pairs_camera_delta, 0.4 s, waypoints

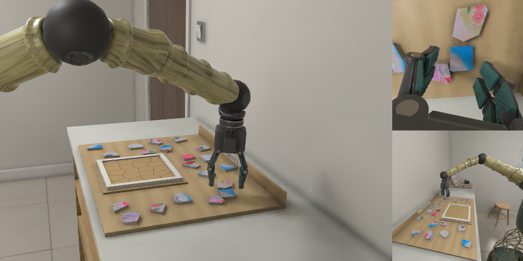R 83 133 1201, -6 96 29, 100 8 -5, 67. Camera 1342, 2 -96 -29

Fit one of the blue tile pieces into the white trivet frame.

position x=-5 y=+8 z=-5 rotation rx=-1.0 ry=+27.4 rz=+5.9
